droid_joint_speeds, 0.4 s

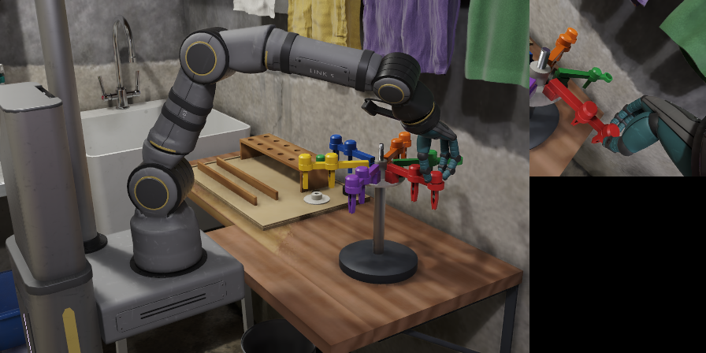R joints 41 18 -8 84 37 56 -63, 456 -300 245, 2 1 -100, 100 -1 2, 18, tips 13 23 105, 18 55 105, 4 53 105. Torso joints 502. Base. Camera -318 -1054 632, 46 82 -34, 86 -50 -3

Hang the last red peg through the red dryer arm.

[0.00, 0.00, 0.00, 0.00, 0.00, 0.00, 0.00, 0.71, -0.003, -0.035, 0.008, 0.003, 0.028, 0.005, -0.001, 0.016, 0.003, 0.000, 0.000, 0.000, 0.000]
